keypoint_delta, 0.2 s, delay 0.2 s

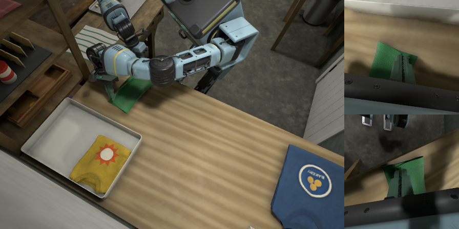R -107 930 785, 37 91 -19, 76 -41 -50, 3. L -251 927 582, 16 87 -46, -84 37 40, 2. Base. Camera 991, 4 89 46, 100 -4 0

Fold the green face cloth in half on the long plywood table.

R496506504505498496498502501 L497507504504497496496501500 B500500500
